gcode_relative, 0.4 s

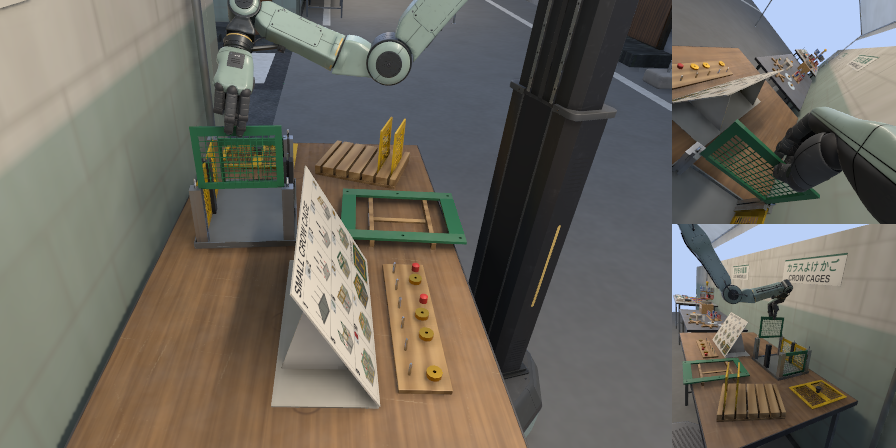R 654 -85 323, 20 1 -98, 19 98 5, 0, tips 20 46 148, 31 65 150, 7 65 149, -13 51 67. Base. Camera 722 952 737, -24 -80 -55, -96 27 3

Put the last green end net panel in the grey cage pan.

G91 G1 X0.4 Y-0.3 Z-8.4 A0.0 B0.0 C0.0 S0.0
